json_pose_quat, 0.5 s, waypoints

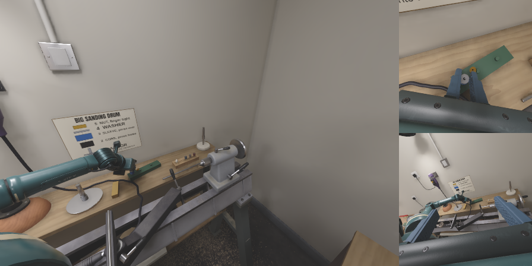R 313 -166 543, 38 90 -20, 89 -41 -18, 110. L 511 523 61, 61 22 -77, 32 -95 -2, 17. Base. Head 18 26. Camera 117 29 512, 86 28 -43, 31 -95 0
{"right": {"position": [0.313, -0.166, 0.543], "rotation": [0.397, -0.683, -0.369, -0.490], "gripper": 0.110}, "left": {"position": [0.511, 0.523, 0.061], "rotation": [0.064, -0.927, -0.150, -0.337], "gripper": 0.017}, "base": [0.000, 0.000, 0.000], "head": [0.317, 0.448]}

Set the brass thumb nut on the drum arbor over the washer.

{"left": {"position": [0.511, 0.523, 0.067], "rotation": [0.062, -0.927, -0.160, -0.333], "gripper": 0.032}}
